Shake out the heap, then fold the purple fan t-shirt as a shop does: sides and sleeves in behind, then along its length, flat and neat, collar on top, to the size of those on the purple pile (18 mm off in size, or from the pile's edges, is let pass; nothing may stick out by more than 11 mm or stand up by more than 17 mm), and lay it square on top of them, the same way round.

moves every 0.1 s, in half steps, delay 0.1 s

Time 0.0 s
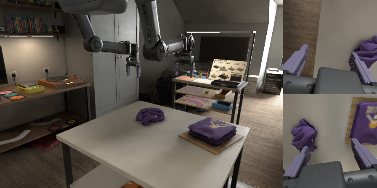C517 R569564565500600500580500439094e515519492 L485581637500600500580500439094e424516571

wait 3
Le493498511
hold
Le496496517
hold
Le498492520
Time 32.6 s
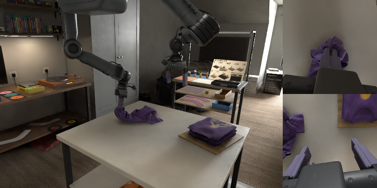C517 R550568524509599510574500433094e556496446 L464620561486599493466502594004e404522530

L450534467495500511500e485498496
L450532469495500511500
L454530469493500509500
L456528469495500509500
L459526473495500509500
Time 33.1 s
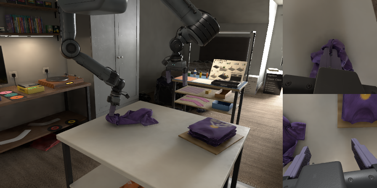C517 R550568524509599510574500433094e556496446 L450630552476596488466504594004e402521527

L474516483
hold
hold
hold
hold
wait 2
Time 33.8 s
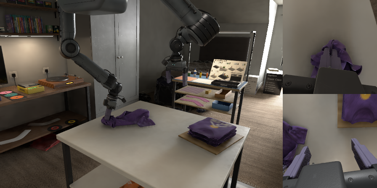C517 R550568524509599510574500433094e556496446 L444633548473595486466504594004e402521526

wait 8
L500500500500500500540
L500500500500500500540
L500500500500500500540
L500500500500500500540
L500500500500500500533
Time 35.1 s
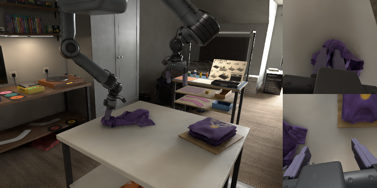C517 R550568524509599510574500433094e556496446 L444633548473595486466504594024e402521526

hold
hold
hold
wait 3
L502476504500512496510
L505450506497524490500
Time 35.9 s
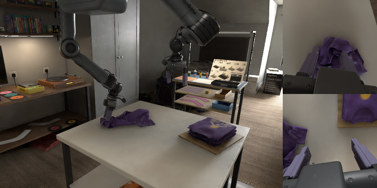C517 R550568524509599510574500433094e556496446 L444633548473595486466504594050e402521526

L503442506497530488500
L505442506497532488500
L507444505497534488500e443496515
L509448507495536489500e448494518
L509452509497538490500e458496523
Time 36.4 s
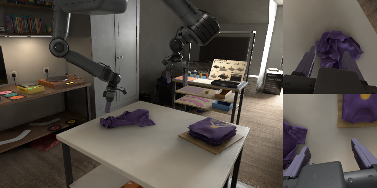C517 R550568524509599510574500433094e556496446 L446618550479597490493509599060e386520527

L509456511497540492500e467498526
L512458513497542492500
L514458515499544492500
L518460516499544492500
L520462516497544494500
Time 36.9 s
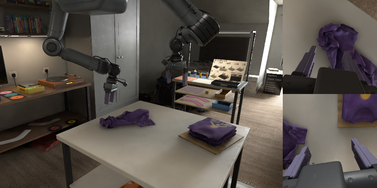C517 R550568524509599510574500433094e556496446 L449606553485599495533510594060e377519535

L522464518497546492500
L522464518499548492500
L524466519499548492500
L527468521497546492500
L526470517497546492500
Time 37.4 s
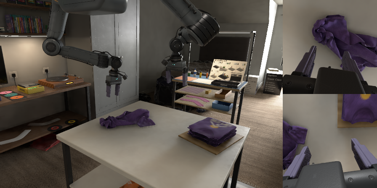C517 R550568524509599510574500433094e556496446 L455596558491600500571507570060e374519541

L528472517499548492500
L526476519499548492500
L528478519499548492500
L526482517497548494500
L526484517498548496500
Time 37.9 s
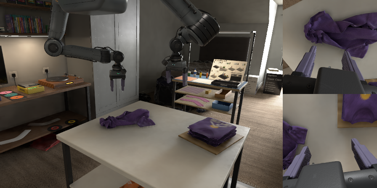C517 R550568524509599510574500433094e556496446 L462588563498600501595502531060e376520541

L526486515500548498500
L526486517500548500500
L526484517500546500500
L526486515500546500500
L526488515500544500500
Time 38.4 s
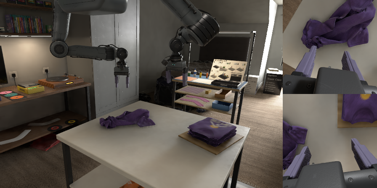C517 R550567524509599510574500433094e556496446 L470584568500600500599500485060e384521539

L528490515500544500500
L528490513500542500500
L526492513500540500500
L526492513500540500500
L526494513500538500500
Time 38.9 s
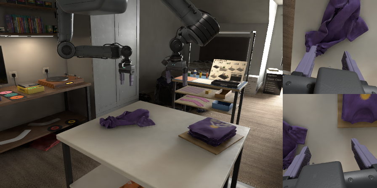C517 R550568524509599510574500433094e556496446 L477581572500600500584500446060e393523540

L525496511500536500500
L524496513500534500500
L521498512500532500500
L521498510500530500500
L513500505500518500500
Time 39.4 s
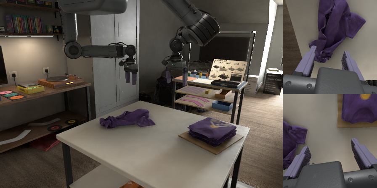C517 R550568524509599510574500433094e556496446 L484580575500600500561500421060e401523543

hold
L500500500
hold
B501500500
B509500500
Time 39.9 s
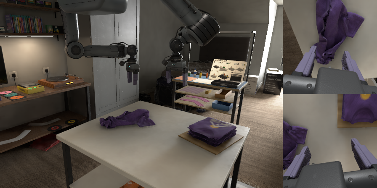C517 R550568524509599510574500433094e556496446 L485580576500600500554500416060e403523543

B522500500
B537500500
B548500500
B554500500
B554500500
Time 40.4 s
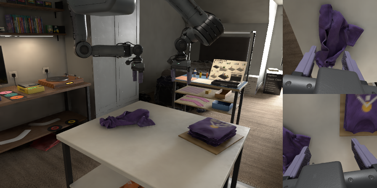C517 R561568538509599510574500433094e565496458 L496580590500600500554500416060e412523555

B548500500
B537500500
B522500500
hold
hold
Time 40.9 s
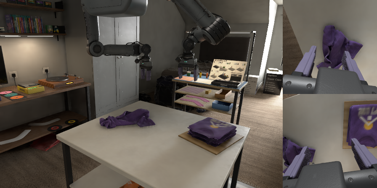C517 R573567555509599510574500433094e579496476 L509580607500600500554500416060e426523573

hold
hold
hold
hold
R500502500 L500502500
R500510500e500510500 L500510500e500510500
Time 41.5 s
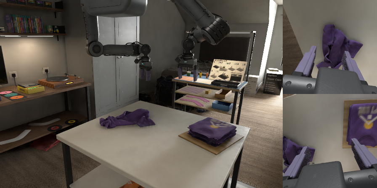C517 R573568554509599510574500433094e579496476 L508580606500600500554500416060e425523573

R500522500e500524500 L500522500e500524500
R500536500e500536500 L500536500e500536500
R500546500e498542498 L500546500e498540502
R500552500e496544496 L500552500e498542504
R500548500e498542498 L500546500e498540502
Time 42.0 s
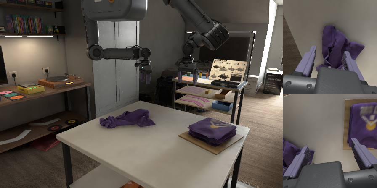C517 R573575554509599510574500433094e578503476 L508588606500600500554500416060e425530574

R500540500e500540500 L500540500e500540500
R500538500e502538500 L500538500e500540498
R500538500e502540500 L500538500e500540498
R500540500e500540500 L500540500e500540500
R500540500e500540500 L500540500e500540500
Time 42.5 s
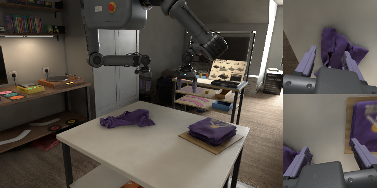C517 R573587554509599510574500433094e578514476 L508600606500600500554500416060e425541574

R500540498e500540500 L500540500e500540500
R500540498e500540500 L500540500e500540500
R500536500e500540500 L500536500e502540498
R500528500e504538504 L500528500e503540494
R500514502e504524504 L500514500e501526494
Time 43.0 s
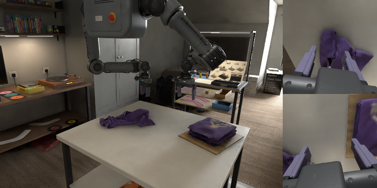C517 R573598554509599510574500433094e578525476 L508611606500600500554500416060e425553574

hold
hold
hold
hold
R486506500500494500476e506494499 L502502502500492502500
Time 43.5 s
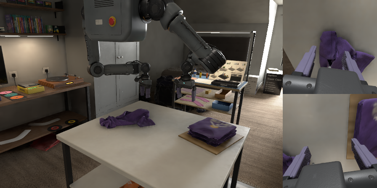C517 R573600554509599510574500433094e579528476 L508612606500600500554500416060e425556573

R474512499500488500500e512488501 L503502506500482502500
R470514499500486500500e512486501 L503502508502478502500
R468514500500486500500e510488503 L503504508502476502500
R466514500500484500500e511490505 L505504509500476504500
R466516500500484500500e511492505 L505504509500476504500
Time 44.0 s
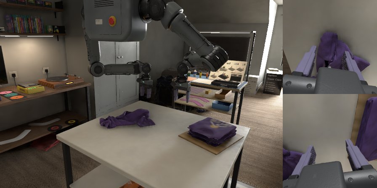C517 R565603554508599511581499441070e581526477 L509613607498600501569502427060e426556575

R466516500500484500500e502502502 L505504506502474502500
R464518498500482502500e494508499 L503506506502472502500
R462518500500482502500 L501506508502472504500
R464518502502482500500 L505506507502472504500
R464520502502482500500 L505508507500470504500
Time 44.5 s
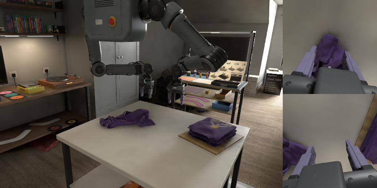C517 R556608554506599512590500456070e581527478 L510614609494600502585506447060e428556578

R464520500500480500500e482518498 L503508506500468504500
R464520502500480500500e482518500 L503508506502468504500
R464520502500480500500e486514504 L501508506502470504500
R466520502498480500500e487514510 L500510504502470504500
R468522502496480500500 L502510504502468504500
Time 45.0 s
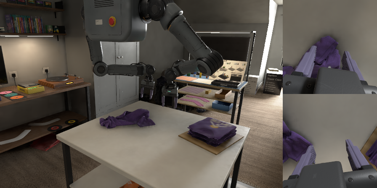C517 R546614555504599513596500474070e577531478 L511617611490600501596510475060e431555580

R468522502496480500500 L502510504502466504500
R468522502496480500500 L502510502500468504500
R468520502496480500500 L500510498500468504500
R470520501496480498500 L500510500502468504500
R468522502496480498500 L500510500500468504500
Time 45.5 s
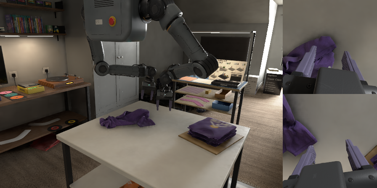C517 R537620555502600509600499493070e573535482 L511620611486599498599514506060e433555582

R470522501496480500500 L500510498498468504500
R472520501496480500500 L498512496497470506500
R474520501496482500500 L498514496497470506500
R474520503498482500500 L500514496499470506500
R476520503498482500500 L498514496499472506500
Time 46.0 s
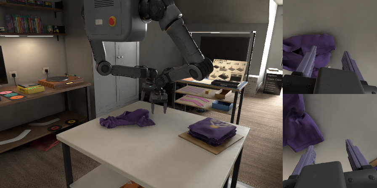C517 R529625556500600506599499511070e570539487 L511623611483598492592519535060e437554581

R478520501496482500500 L498514496496472504500
R478518502496482500500 L500514496496474504500
R480518502496484498500 L499514494497474506500
R482518502498484498500 L497514494499474506500
R482516502498484500500 L497514494498476504500
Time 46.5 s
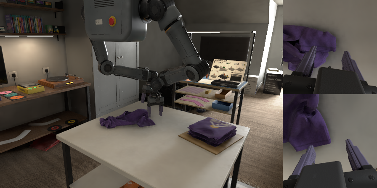C517 R523631556500600502596499528070e567542492 L510627610480597484578525557060e441554580

R484516502496486500500 L497514494496478504500
R486514504496486500500 L500514496498478504500
R488512503498488500500 L500512496498482504500
R494508501 L500506496498490502500
R498504500500498500500 L500502498500496500500
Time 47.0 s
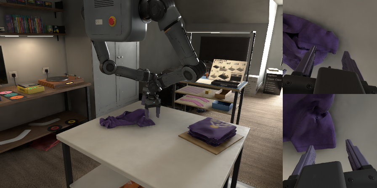C517 R519635557500600500592500540070e565543497 L510631608480595478565530570060e445553579

hold
hold
R500506498 L498508500
R500516498 L496516498
R500522500 L495524494
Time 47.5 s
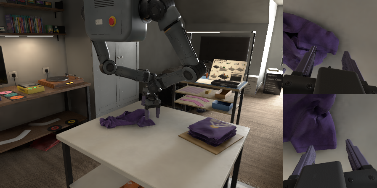C517 R519636557500600500591500540070e565543497 L509632608480596478564529571060e445553578

R500526500 L495528494
R500526500 L495528494
R500526500 L497528494
R500522500 L498524496
R500518502 L498518498
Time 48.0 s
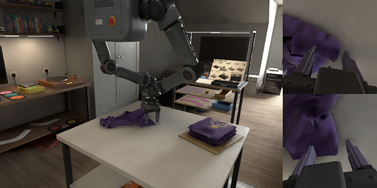C517 R519643557500600500592500540070e565544499 L508639607480596478564530571060e446553578

L498510498
R500502500
hold
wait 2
R502502500500500500490 L500500500500500500492
hold
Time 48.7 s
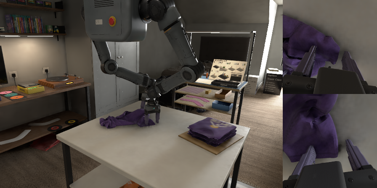C517 R519645557499600500591501540070e564544499 L508641606480596478564529571060e447552578

hold
hold
L500500500
hold
R502502500500500498490 L500500500500500500491
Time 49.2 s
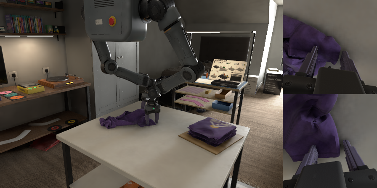C517 R519645557499600500591501541060e564544499 L508641606480596478564529571052e447552578

hold
hold
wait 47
R502502500502500498490 L500500500500500500490
hold
hold
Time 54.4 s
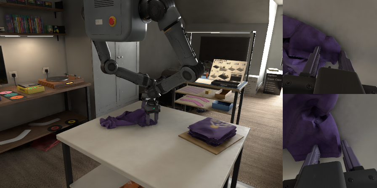C517 R519645557499600500591501541050e564544499 L508641606480596478564529571043e447552578

hold
hold
hold
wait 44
R502502500500500500490 L500500500500500500490
L500500500500500500490
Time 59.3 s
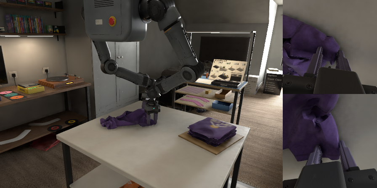C517 R519645557500600500591500541040e564544499 L508641606480596478564529571033e447552578

L500500500500500500490
hold
L500500500500500500490
R502502500500500498497 L500500500500500500503
hold
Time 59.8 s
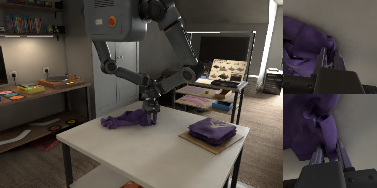C517 R519645557499600500591501541031e564544499 L508641606480596478564529571016e447552578

hold
hold
hold
hold
R502502498500500500503
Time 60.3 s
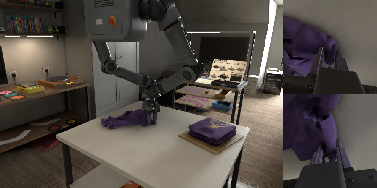C517 R519645557500600500591500541028e564544499 L508641606480596478564529571026e447552578

hold
hold
hold
R500502500500500498497
hold
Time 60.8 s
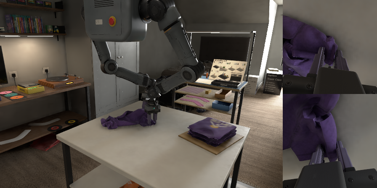C517 R519645557499600500591501541031e564544499 L508641606480596478564529571026e447552578

hold
R502502498500500500496
R500502498500500500490
R502502500500502500503
hold
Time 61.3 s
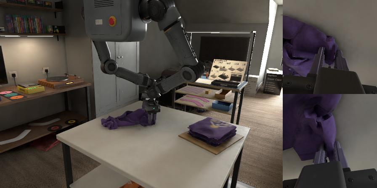C517 R519645557500600500591500541020e564544499 L508641606480596478564529571026e447552578

hold
hold
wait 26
R500502498500500498490 L500500500500500500490
hold
hold
